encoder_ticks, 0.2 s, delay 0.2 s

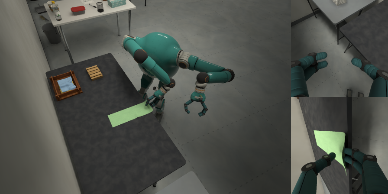R joints 153 -3 -112 88 -87 91 155, 438 93 28, 61 -47 -64, -48 42 -77, 20, tips 0 -18 145, 12 19 146, -12 19 146. L joints 21 95 38 122 -101 88 -41, 498 422 189, 57 12 -82, 20 -98 0, 56, tips 0 37 134, 12 -36 136, -12 -36 136. Torso joints 317. Base. Camera 1214 343 1136, -59 -21 -78, -38 92 4
3788,2017,773,3054,1061,3080,3810,20,0,-18,145,12,19,146,-12,19,146,2286,3130,2477,3431,899,3048,1581,56,0,37,134,12,-36,136,-12,-36,136,317,0,0,2048

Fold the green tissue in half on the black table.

3783,2037,772,3067,1056,3065,3807,8,0,-12,145,12,12,146,-12,13,146,2286,3130,2478,3431,899,3048,1581,56,0,38,134,12,-36,135,-12,-36,136,317,0,0,2048
